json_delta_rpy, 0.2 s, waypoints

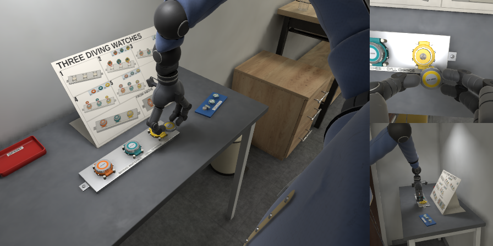R 589 -163 940, 1 1 -100, 0 -100 -1, 37, tips 0 -31 159, 15 28 160, -15 28 160. Base. Camera 109 281 1511, 51 -56 -65, -74 -68 0

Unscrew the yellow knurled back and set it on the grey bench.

{"arm": {"position": {"x": -36.0, "y": -17.3, "z": -4.9}, "rotation": {"roll": 0.0, "pitch": 0.3, "yaw": 0.0}, "grip": 0.14, "thumb": {"thumb_x": 0.0, "thumb_y": 9.3, "thumb_z": -4.2}, "index": {"index_x": 0.0, "index_y": -8.6, "index_z": -3.3}, "middle": {"middle_x": 0.0, "middle_y": -8.5, "middle_z": -3.3}}, "base": {"forward": 0.1, "left": 0.0, "turn_left": 0.0}}
